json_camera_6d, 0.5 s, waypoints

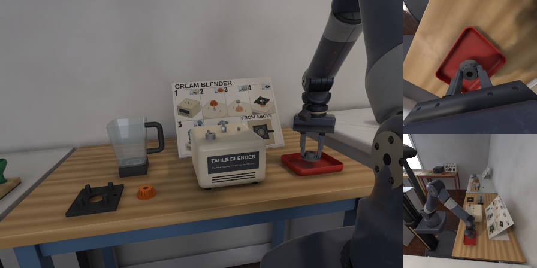R 347 58 725, 5 96 29, -90 -8 43, 36. Camera 335, -5 -95 -29
{"arm": {"position": [0.347, 0.058, 0.725], "rotation": [-0.438, 0.284, -0.853, -0.897, -0.081, 0.434], "gripper": 0.036}}

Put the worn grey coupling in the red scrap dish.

{"arm": {"position": [0.348, 0.081, 0.732], "rotation": [-0.438, 0.285, -0.853, -0.897, -0.081, 0.434], "gripper": 0.050}}
